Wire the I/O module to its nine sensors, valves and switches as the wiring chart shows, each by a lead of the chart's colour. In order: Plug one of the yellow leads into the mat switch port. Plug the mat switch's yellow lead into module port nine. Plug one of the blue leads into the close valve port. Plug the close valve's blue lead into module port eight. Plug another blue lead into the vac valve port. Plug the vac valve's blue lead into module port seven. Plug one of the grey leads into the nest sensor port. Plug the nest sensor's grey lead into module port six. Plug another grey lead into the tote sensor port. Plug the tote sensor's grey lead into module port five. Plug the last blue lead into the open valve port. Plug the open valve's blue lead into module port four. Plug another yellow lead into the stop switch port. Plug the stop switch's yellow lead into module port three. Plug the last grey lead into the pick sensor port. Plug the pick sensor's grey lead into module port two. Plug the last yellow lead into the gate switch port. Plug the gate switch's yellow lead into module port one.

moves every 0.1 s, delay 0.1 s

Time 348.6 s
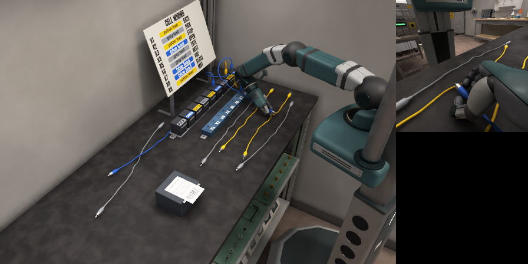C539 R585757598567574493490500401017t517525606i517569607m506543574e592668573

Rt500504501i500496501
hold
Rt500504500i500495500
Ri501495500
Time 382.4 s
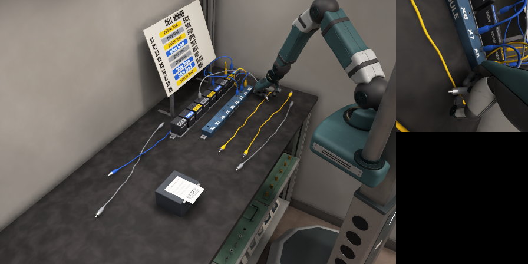C539 R582754629536589526413523543017t517525606i517569607m506543574e609622567

hold
hold
hold
hold
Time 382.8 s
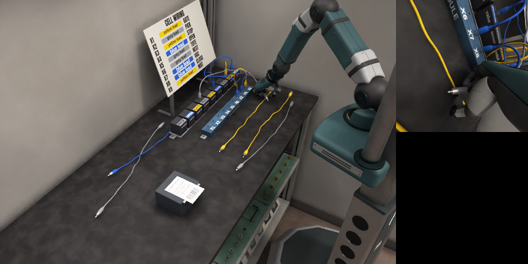C539 R582754629536589526413523543017t517525606i517569607m506543574e609622567

Rt500505500i500495500
hold
Rt501504500
Rt501502500i501495500
Ri501495500
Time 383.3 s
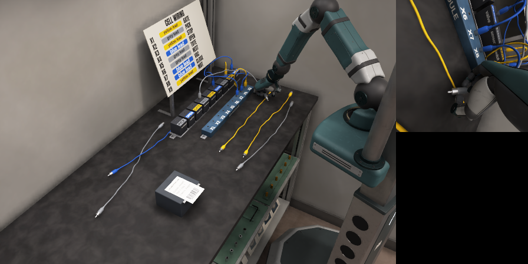C539 R582754629536589526413523543010t518529606i518564608m506543574e609622567

Rt500502500
Rt499497500i500495500
Ri500495500
Rt500502499i500498499
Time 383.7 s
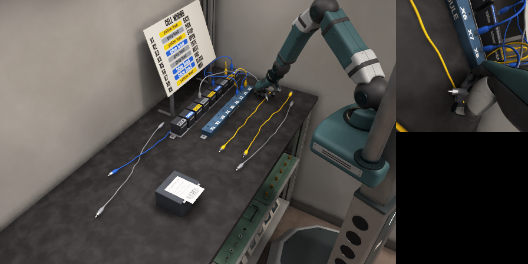C539 R582754629536589526413523543008t517528607i518559608m506543574e609622567

Rt501512496i501493495m500500498
Rt502518492i503488491m500500497
Rt502517492i503486492m500500497
R500499500t502516492i503486492m500500497
